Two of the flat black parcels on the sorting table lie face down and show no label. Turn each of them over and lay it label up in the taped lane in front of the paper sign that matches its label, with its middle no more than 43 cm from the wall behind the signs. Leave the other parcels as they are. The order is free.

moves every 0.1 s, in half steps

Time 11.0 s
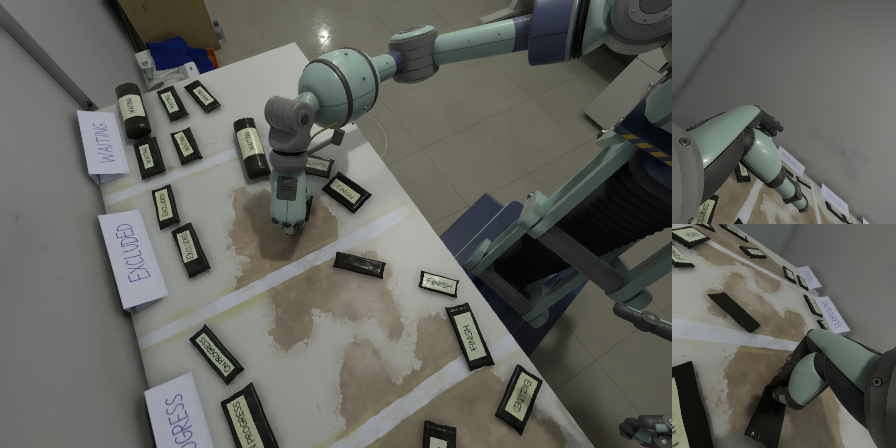C565 R481641316497600502490502401002t514527624i521544623m505544624r490541557e543602395 L577585250407517534537521591096t515512623i521394624m504394625r487393622e684647253

R501502502
Rr500501499
R503500501r500501500
R503492503496500501500r500501500
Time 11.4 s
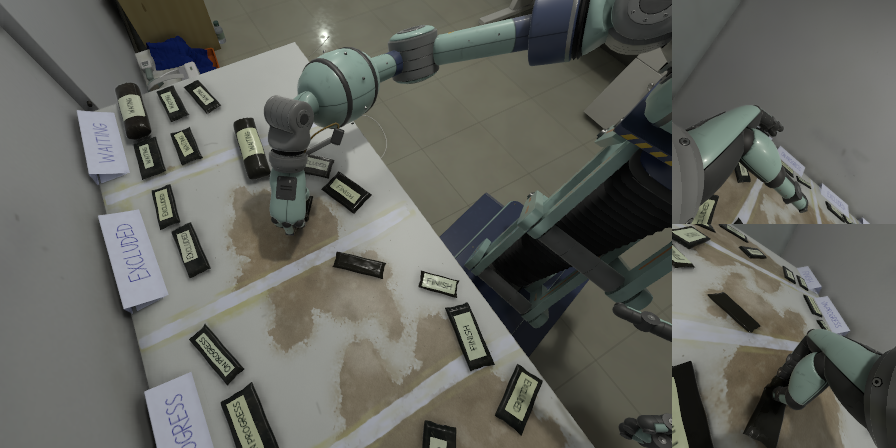C565 R481640316497600502490502401002t514527624i522544623m505544624r490542556e542602394 L577585250407517534537521591096t515512623i521394624m504394625r487393622e684647253

R505482507495498504500
R504464511491496505500
R505448513487496507500
R506440517481494511500
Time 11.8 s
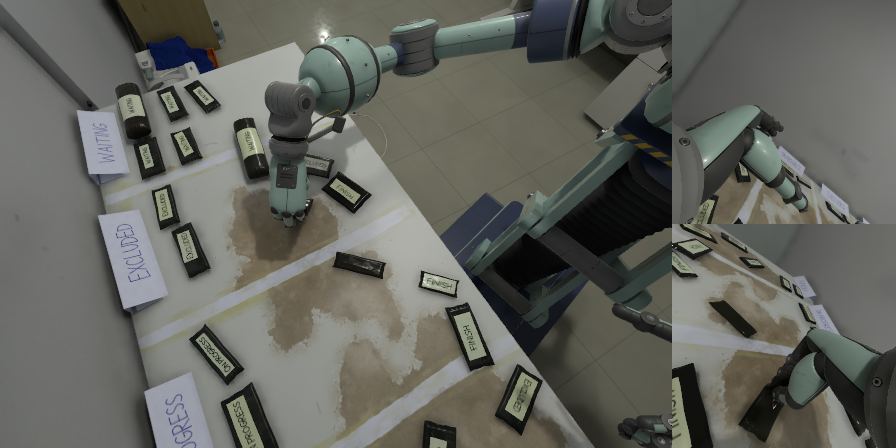C565 R481634317493600496492496400002t514527624i522544623m505544624r490543556e543600399 L577586250407517534537521591096t515512623i521394624m504394625r487393622e684647253

R507438519473490514500
R507444519471488514500
R506454517472490516500
R505462515470490517500
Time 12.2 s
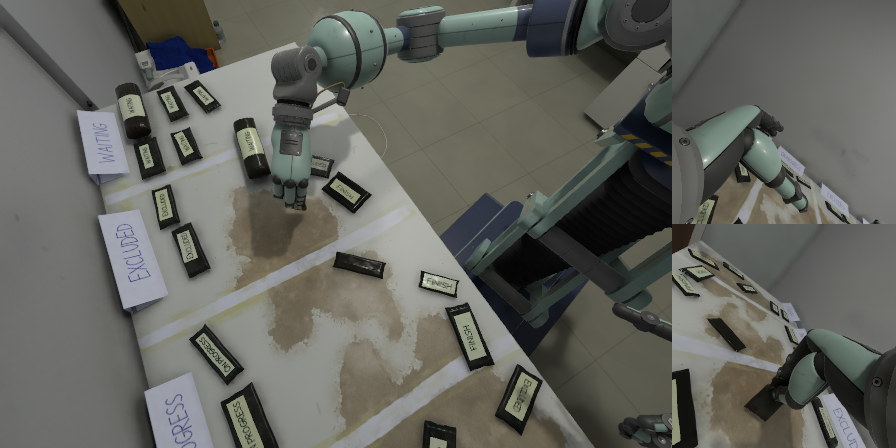C565 R481621320484595475501475403001t514527624i522544623m505544624r490543556e547599407 L577585250407517534537521591096t515512623i521394624m504394625r487393622e684647253

R505466513469488515500
R505472513473490514500
R504476511477492512500
R505482509482494510500
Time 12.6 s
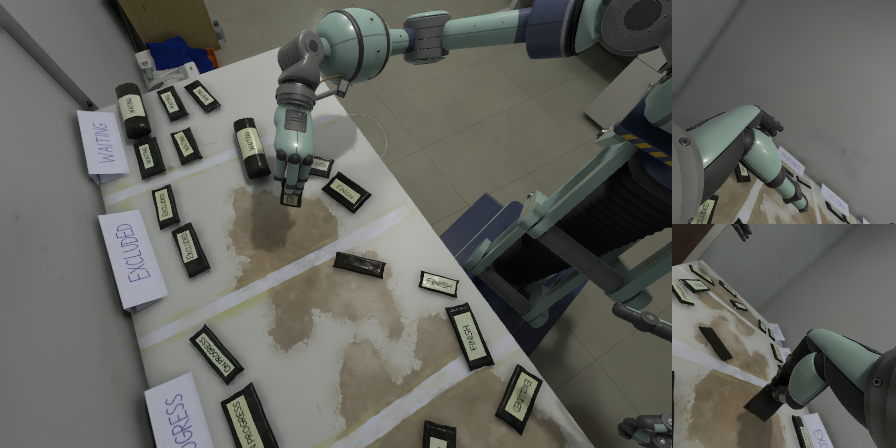C565 R481615321476586454512456411001t515527624i522544623m505544624r490543556e552604410 L577586250407517534537521591096t515512623i521394624m504394625r487393622e684647253

R505486507487496507500
R504492505493498505500
hold
hold
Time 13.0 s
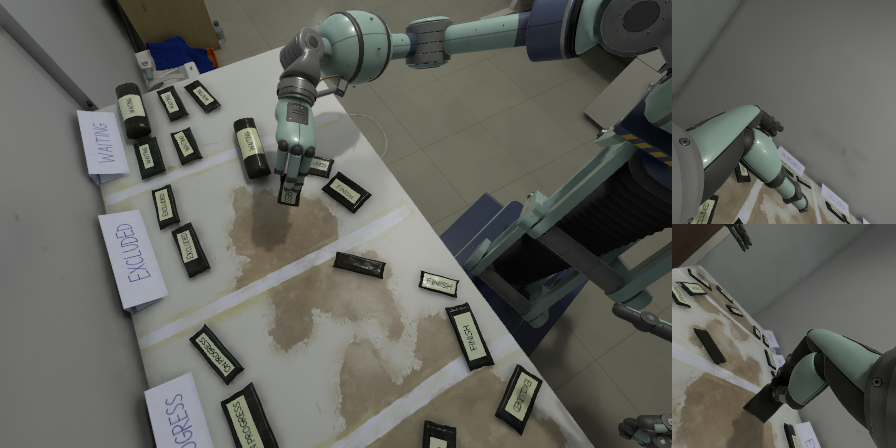C565 R481613322474582449516451414001t515527624i522544623m505544624r490543556e553607410 L577586250407517534537521591096t515512623i521394624m504394625r487393622e684647253

R505500485499500496500
R505502466496502495500
R506502445494504494500
R507502430491506493500
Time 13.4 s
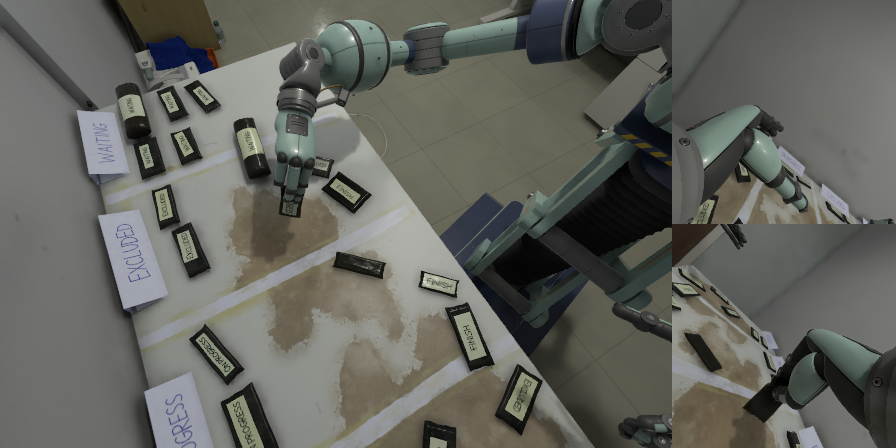C565 R482613314476582447513449415001t515527624i522544623m505544624r490543556e552608405 L577586250407517534537521591096t515512623i521394624m504394625r487393622e684647253

R507500417489506493500
R507502411488506491500
R508502408488508491500
R508502408488508491500e481518422
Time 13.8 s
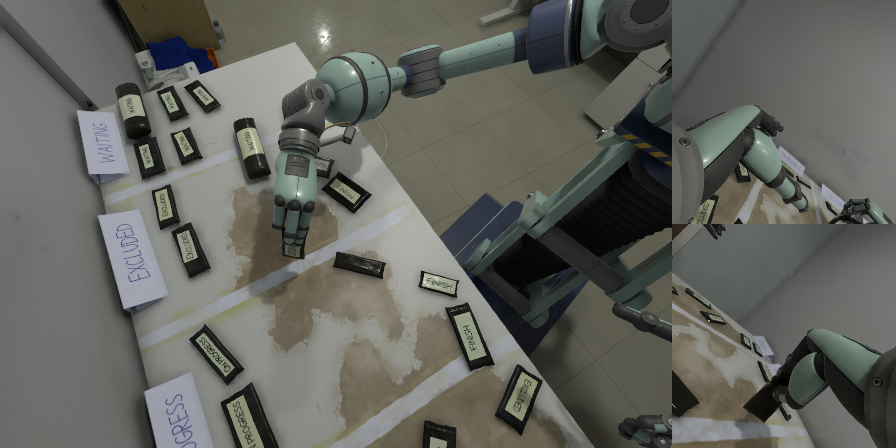C565 R483614294479579442505442419001t514527624i522544623m505544624r490543556e549613393 L577586250407517534537521591096t515512623i521394624m504394625r487393622e684647253

R506502409488508491500e482516419
R506502409488508489500e486518414
R508502408486508490500e491518410
R506502409487508492500e493512409
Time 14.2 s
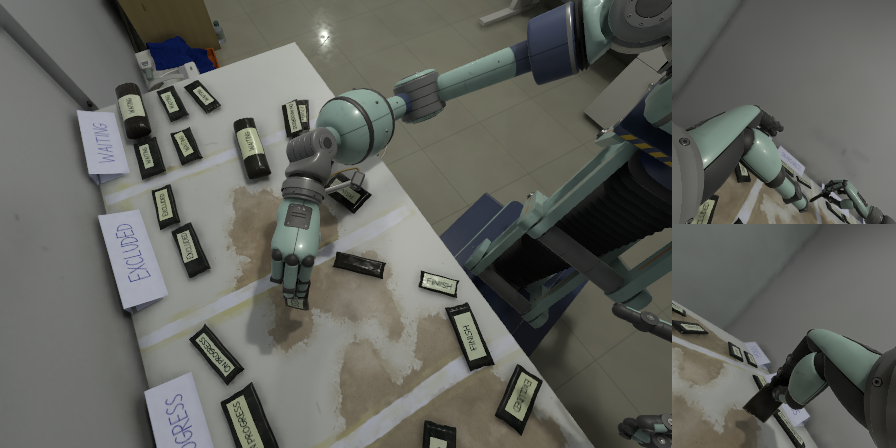C565 R484615273482575436496435424001t514527624i522544623m505544624r490543556e547617379 L577585250407517534537521591096t515512623i521394624m504394625r487393622e684647253

R508502408488506491500
R509504412490506491500
R509520423493508492500
R509536442495508493500
